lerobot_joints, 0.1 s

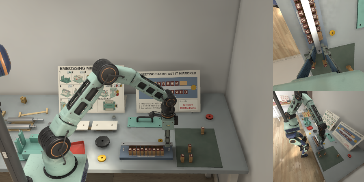R joints 51 43 -14 91 13 47 18, 292 -481 881, 0 0 -100, 100 1 0, 21. Torso joints 358. Base. Camera -854 -426 2015, 81 7 -58, 5 -100 -4
{"j1.pos": 51.2, "j2.pos": 43.2, "j3.pos": -14.5, "j4.pos": 90.9, "j5.pos": 13.4, "j6.pos": 47.3, "j7.pos": 18.4, "grip.pos": 15, "t1.pos": 358.1, "forward.pos": 0.0, "left.pos": 0.0, "turn_left.pos": 0.0}

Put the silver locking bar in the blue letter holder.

{"j1.pos": 51.0, "j2.pos": 43.8, "j3.pos": -14.3, "j4.pos": 90.7, "j5.pos": 13.6, "j6.pos": 47.1, "j7.pos": 18.7, "grip.pos": 0, "t1.pos": 358.1, "forward.pos": 0.0, "left.pos": 0.0, "turn_left.pos": 0.0}
